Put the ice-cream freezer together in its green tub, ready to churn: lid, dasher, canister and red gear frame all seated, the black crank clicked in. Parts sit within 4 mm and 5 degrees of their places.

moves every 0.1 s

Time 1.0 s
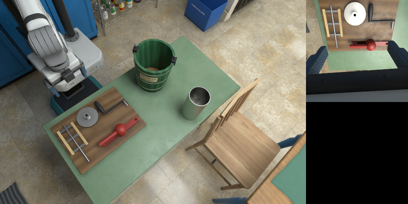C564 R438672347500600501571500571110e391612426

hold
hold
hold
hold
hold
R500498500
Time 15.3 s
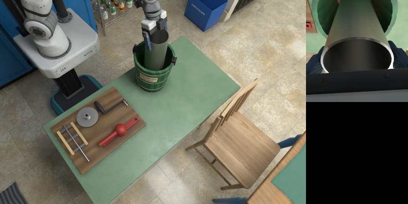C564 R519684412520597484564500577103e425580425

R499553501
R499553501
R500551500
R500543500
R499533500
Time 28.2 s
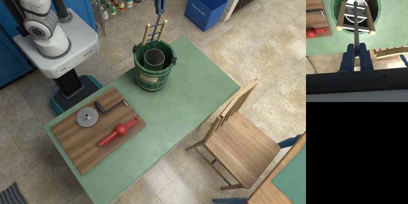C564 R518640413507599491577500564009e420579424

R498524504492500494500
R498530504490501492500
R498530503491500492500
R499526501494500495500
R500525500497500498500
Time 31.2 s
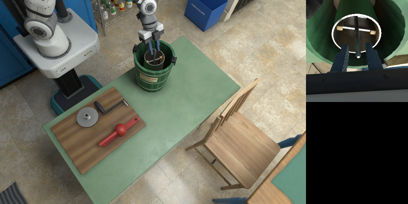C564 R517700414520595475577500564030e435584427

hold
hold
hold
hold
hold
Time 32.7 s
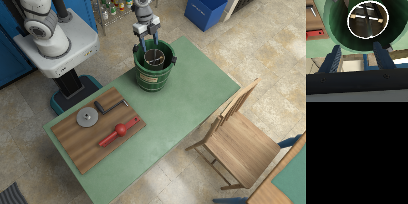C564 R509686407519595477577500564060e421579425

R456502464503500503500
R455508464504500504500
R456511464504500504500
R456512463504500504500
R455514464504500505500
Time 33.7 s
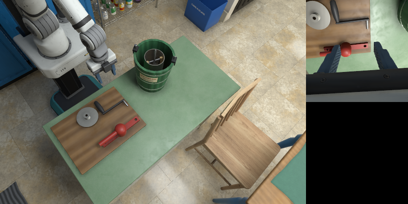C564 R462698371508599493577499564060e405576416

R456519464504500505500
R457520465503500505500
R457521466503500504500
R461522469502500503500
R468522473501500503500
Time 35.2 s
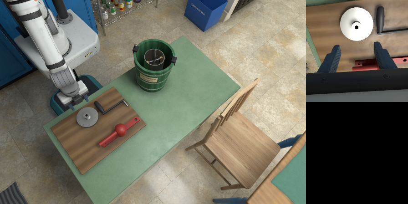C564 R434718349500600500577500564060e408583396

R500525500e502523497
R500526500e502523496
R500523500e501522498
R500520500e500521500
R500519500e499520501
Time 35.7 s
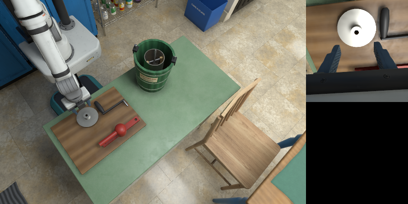C564 R434731349500600500577500564060e409594394

R500521500e500521500
R500519500e499521502
R500512500e497517506
R500504501
hold
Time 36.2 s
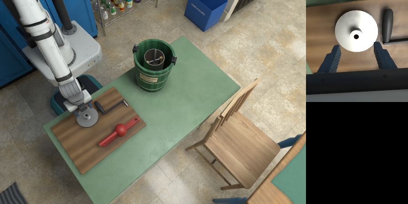C564 R434737349500600500577500564060e408603396

hold
hold
hold
R499509499
R499520499
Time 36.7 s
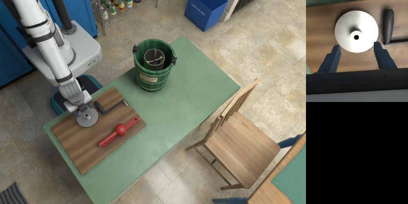C564 R434740349500600500577500564060e409603395

R500530499
R500533499
R500530499
R500524500500500500460
R500517500500500500460
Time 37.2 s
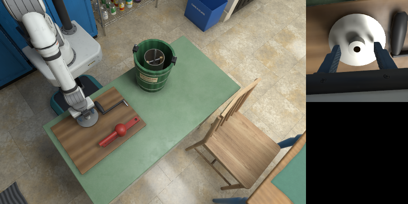C564 R434754348500600500577500564060e416610382

R500511501500500500460
R500506500
R500502500500500500464
hold
hold
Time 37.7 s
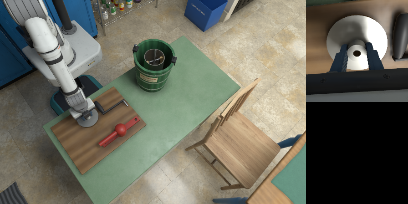C564 R434756348500600500577500564031e417612379

hold
hold
R500491500
R500481501
R505472505
R512466510
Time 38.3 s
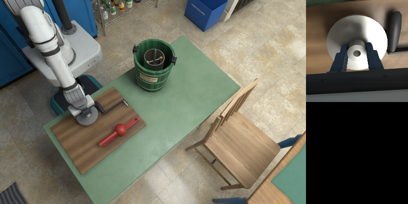C564 R436748349500600500577500564031e414608385

R521461516
R528459522
R533459525
R534460526
R535461527
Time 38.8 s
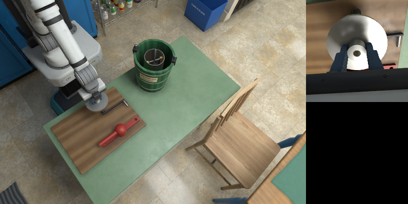C564 R451727361499600500577501564031e409601406

R535461528
R536462528
R536463528
R536464528
R536464528
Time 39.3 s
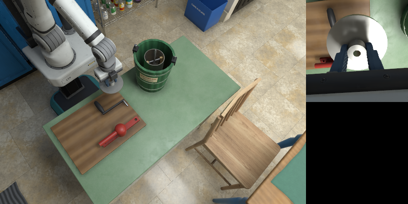C564 R469708375499600499577501564031e405598417

R536464528501500499500
R537464528
R537464528
R537465528
R534469526
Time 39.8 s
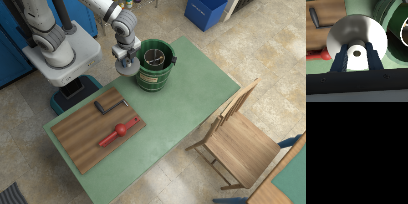C564 R488689389500600500577500564031e407598420

R529475522
R521484516
R513492511
R506497505
hold
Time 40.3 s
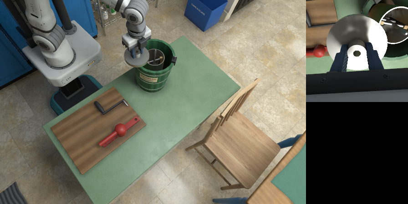C564 R496683395500600500577500564031e411599420

R500500500
hold
R501500501
R506500505
R513500511
R523501520
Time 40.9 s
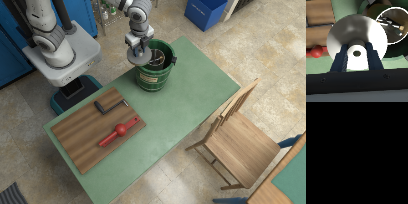C564 R500684398500600500577500564031e413599420

R531501528
R534502531
R533502530
R526507524
R517513516
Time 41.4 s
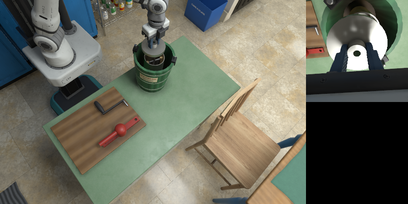C564 R516686412499600500577501564031e426603422

R509517508
R503518502
R500519500501500500500
R499519500
R500519500
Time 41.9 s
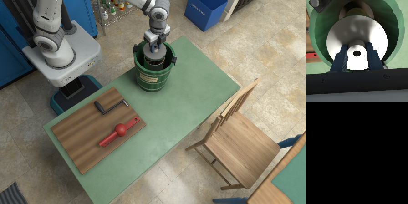C564 R517696413500600501577500564031e431605422

R500519500
R501518500
R501517499
R500515499
R500512500
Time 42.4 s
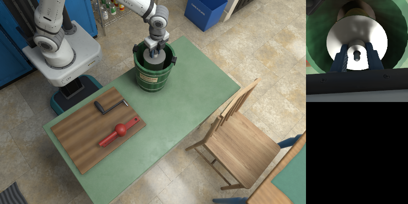C564 R518705413500600501577500564031e434607422

R500510500
R500509501
hold
hold
R500499500500500500500
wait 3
R500500500500500500519
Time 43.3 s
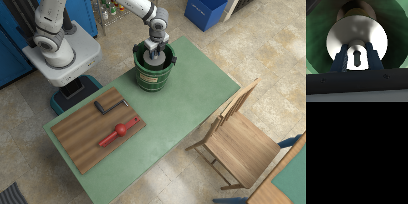C564 R518708413499600500577500564031e436607422

hold
R499501500
hold
hold
hold
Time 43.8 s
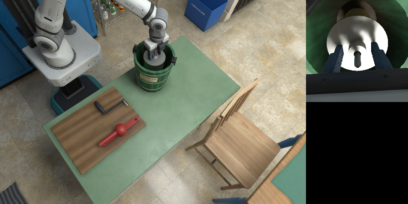C564 R518708413499600500577500564050e436607422

hold
hold
R500492500
R500481500
R500468500
R499460499500500500535
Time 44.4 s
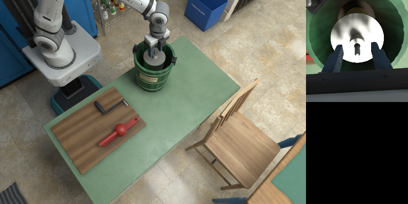C564 R518699413499600500577500564050e433606422

R496463494500501500500
R493473486500503500500
R488487472500507500500
R483498462500511500500
R482506460500515500500
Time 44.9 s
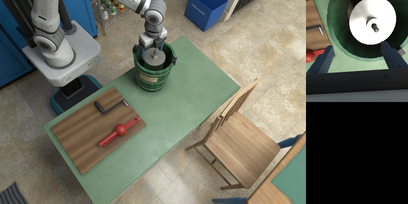C564 R512690401500600500584500554085e426603419

R484510464500518500500
R486513468500519500500
R486514470500519500500
R485514470499518500500
R486515470499518500500
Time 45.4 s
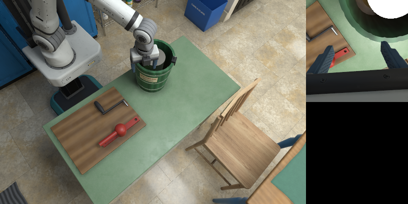C564 R504697384500600500597500523085e424603415

R487515471500519500500
R487516471500519500500
R487516471500519500500
R486517471500519500500
R487517471499519500500
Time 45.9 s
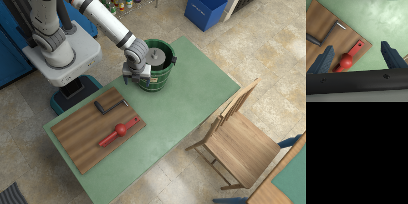C564 R498705371500600501600500492085e424604409

R487517471499518500500
R487517472500518500500
R486517472500519500500
R487517471500519500500
R487518472500519500500
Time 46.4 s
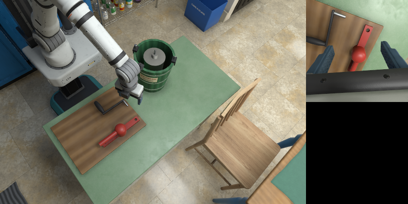C564 R490715355500600501590500456085e426606401

R487518472500519500500
R486518472499519500500
R486520469499518500500
R485524468500517500500
R486526468500514500500
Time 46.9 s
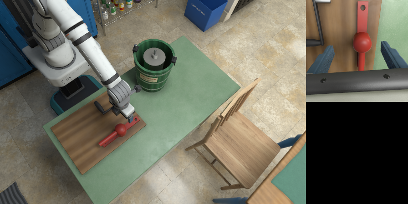C564 R483724341500600501573500431085e429611391

R487525472500510500500
R491520481
R495515490499502500500
R498507496
hold
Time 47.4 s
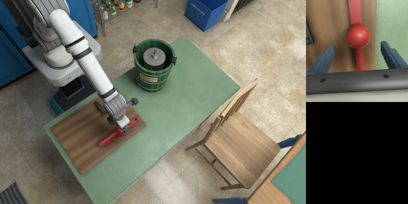C564 R479734332500600500565500424085e431615384

R500500500
hold
R500501500
R499507499
R498516498500499501500
R498528498
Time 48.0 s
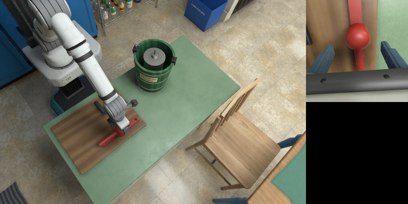C564 R479738331500600500566500425085e432617382

R499536498
R499537499
R500532499
R500524500
R500519500500500500460
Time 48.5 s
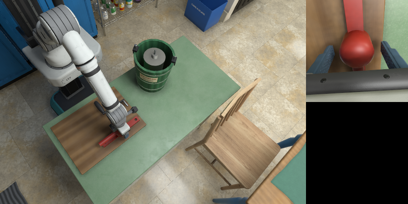C564 R479755331499600500566501425085e438625375

R499513501500500500460
R499510500500500500460
R500505500500500499465
hold
hold
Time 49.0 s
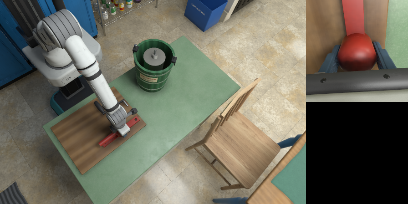C564 R479758331500600500566500425058e440627373

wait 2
R500491500
R500479501
R501462502499498500500
R502447506499494500500
R505442512500487500500
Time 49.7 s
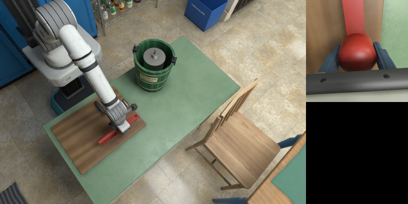C564 R479746332500600500569500428058e435620379

R508443518500480501500
R511449523500473501500
R513454527500469500500
R515459531500468500500
R516462535500468500500
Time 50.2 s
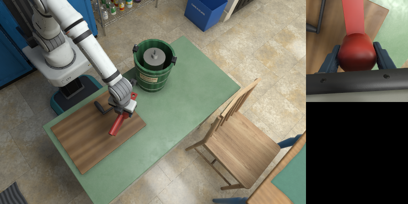C564 R485721344500600500594500467058e428609394

R517465537499467500500
R518468539500467500500
R519470540500467500500
R520472541500467500500
R519475543500467500500
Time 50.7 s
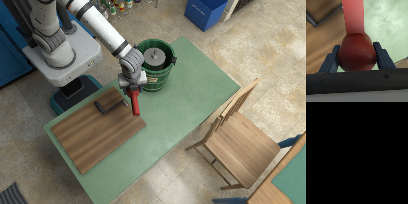C564 R493707362500600500598500520058e424604406

R520476543500468500500
R520477543500468500500
R521478544500467500500
R520479545500467500500
R521480545500468499500
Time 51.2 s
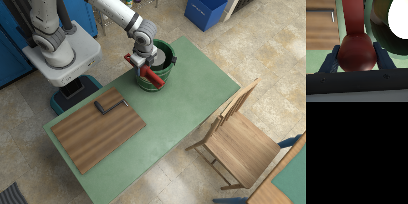C564 R505695386499600500565501576058e424603415

R522480546500470499500
R522482547500473500500
R521486545500480500500
R518492540500488499500
R512499527500495499500
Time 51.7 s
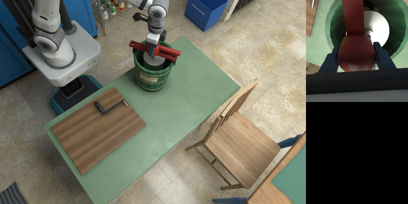C564 R516689409499600499529501596058e428604421

R507504515
R503504505501500500500
hold
hold
hold
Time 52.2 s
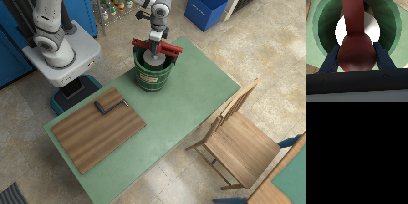C564 R518691413499600500528500596058e430605422

R500497501499500499500
hold
R499500501
R499504500
R500508500
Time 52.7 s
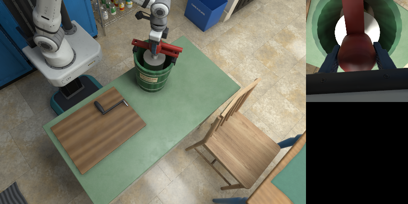C564 R518692413500600499528501596058e430605422

R500509500
R499509500
R499508500
R499508500
R500507500
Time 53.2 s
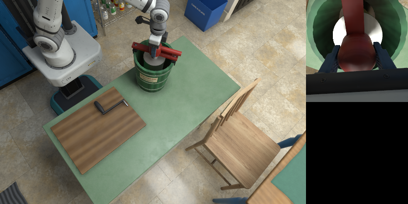C564 R518698413500600499528501596058e432605422

R500505500
hold
hold
R499499501
hold
R499502501500499501520
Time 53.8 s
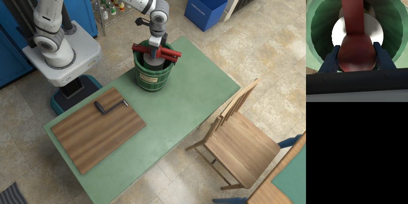C564 R518699413500600499528501596058e432606422

hold
R500501500
hold
hold
hold
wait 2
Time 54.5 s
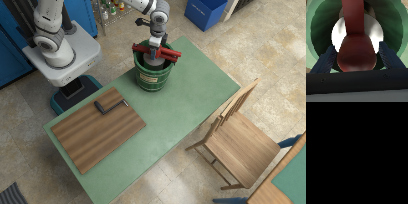C564 R518700413499600499527501596078e433606422

R499491500
R499480500
R496467501
R492461501500500500460
R484466499500500500460
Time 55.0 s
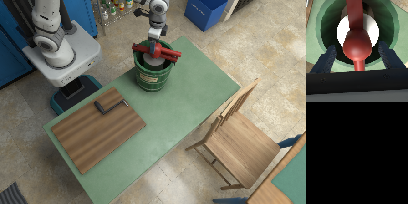C564 R516686413500600499527501596076e428604423

R476478495500498501460
R470495485500493501464
R467508475499488502500
R468517468498485503500
R471520467498483504500
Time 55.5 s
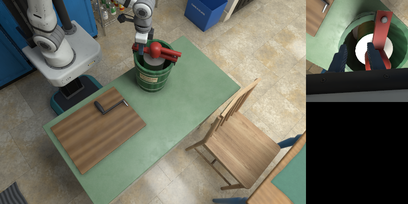C564 R501686404498600498512502599036e416600422

R473522467498481504500
R475523467499481504500
R476525468499481504500
R478528469499481505500
R479530471499481505500
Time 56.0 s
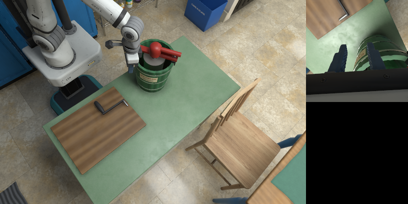C564 R487701386491599495474502597036e415600418

R480532473499482504500
R482536476499482504500
R484539479499481505500
R487542482500481505500
R489544485500483505500
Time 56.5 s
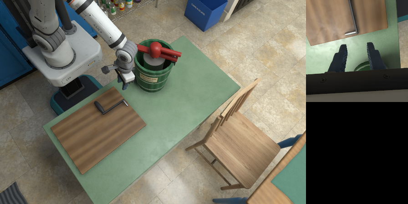C564 R479718376486599492446499584036e422603412

R491544489500487504500
R495540493500491502500
R497530497500495501500
R498520499
R499510500
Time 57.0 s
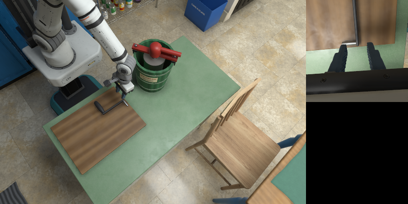C564 R476737372483598490434496575036e433608405

hold
hold
hold
hold
R498506499500499500500
R495514497
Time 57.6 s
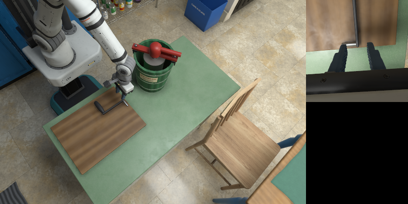C564 R475739372483598490434496575036e434609405

R493525495
R492532494
R492532495
R493528496499500499500
R495522497
